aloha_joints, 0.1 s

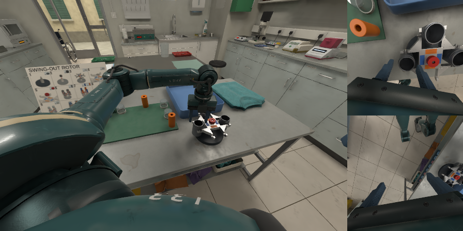R joints 136 46 -106 109 -55 97 -119, 371 -191 332, 0 0 -100, 0 100 0, 110. L joints 86 40 -85 96 -93 93 85, 487 181 124, 1 1 -100, 50 -87 0, 60. Torso joints 315. Base. Head 35 41. Camera 99 48 491, 62 43 -66, 57 -82 0
[1.509, 0.704, -1.479, 1.672, -1.622, 1.629, 1.489, 0.55, 2.382, 0.810, -1.858, 1.909, -0.953, 1.696, -2.084, 1.00, 0.315, 0.000, 0.000, 0.000, 0.610, 0.714]

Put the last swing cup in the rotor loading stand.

[1.539, 0.829, -1.450, 1.763, -1.583, 1.673, 1.435, 0.55, 2.382, 0.810, -1.858, 1.909, -0.953, 1.696, -2.084, 1.00, 0.315, 0.000, 0.000, 0.000, 0.609, 0.714]
